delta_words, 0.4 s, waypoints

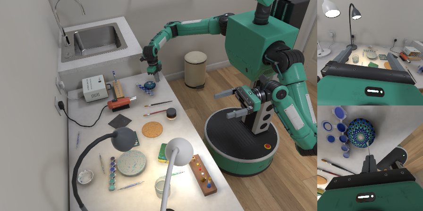R -77 884 1222, 14 99 -7, 45 0 89, 1. L 203 604 641, -97 11 -19, -19 5 98, 110. Base. Camera 1697, -5 67 74, 100 8 0

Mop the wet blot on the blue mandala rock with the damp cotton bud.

R down 1 near 1 tipnear 1 tipright 2 close 1 L right 0 B500500500
